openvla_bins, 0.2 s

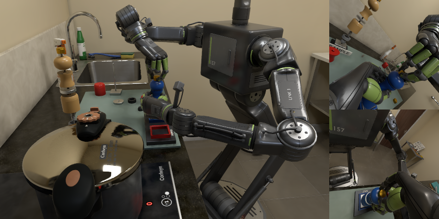R -29 -119 900, -1 89 46, 87 24 -44, 15, tips 15 30 124, 24 61 126, 6 61 125, -10 41 62, -21 40 56. L -32 -53 920, 8 -37 93, 100 4 -7, 26, tips 15 -26 124, 21 -66 125, 3 -66 125, -12 -70 122, -28 -83 110. Base. Camera 487, 0 -90 -44

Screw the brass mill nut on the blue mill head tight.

128 128 128 128 166 147 1 128 130 128 128 128 128 128 128 128 128 128 127 128 128 128 128 128 128 128 128 128 27 128 128 128 128 128 128 128 128 128 128 128 128 128 128 128 128 128 128
